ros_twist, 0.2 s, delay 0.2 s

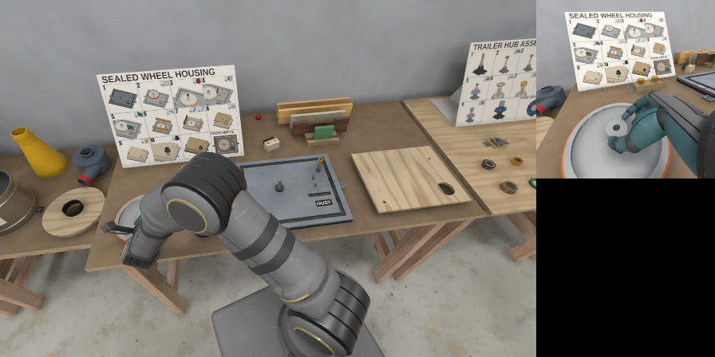R 508 288 840, 58 46 -67, 63 -78 0, 22, tips 13 15 104, 13 62 105, 5 37 62. Base. Camera 9 128 1483, 57 -26 -78, -41 -91 0

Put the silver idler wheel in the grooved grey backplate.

twist: {linear: {x: 0.000, y: 0.000, z: 0.000}, angular: {x: 0.00, y: 0.00, z: 0.00}}
gripper: {position: 0.033}
thumb: {thumb_x: 0.000, thumb_y: 0.000, thumb_z: 0.000}
index: {index_x: 0.000, index_y: 0.000, index_z: 0.000}
middle: {middle_x: 0.000, middle_y: 0.000, middle_z: 0.000}
cmd_vel: {linear: {x: 0.000, y: 0.000}, angular: {z: 0.00}}
